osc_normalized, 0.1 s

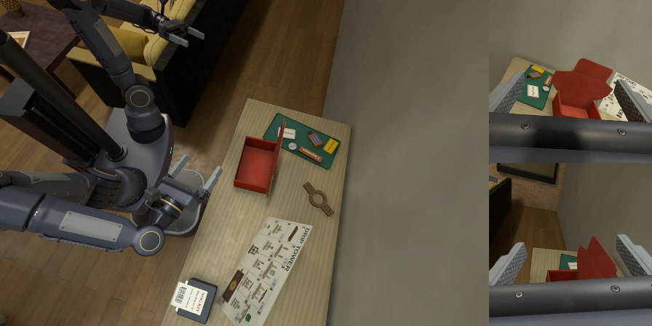R 401 -132 453, 37 93 -7, 89 -33 33, 110. L 260 404 417, 94 -34 -7, -29 -88 37, 110. Base. Camera 530 -367 1027, -2 41 -91, 99 12 4

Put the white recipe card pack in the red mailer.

[-0.003, -0.006, 0.000, 0.000, 0.000, 0.000, -1.00, -0.003, -0.006, 0.002, 0.000, 0.000, 0.000, -1.00, 0.112, 0.154, -0.017]
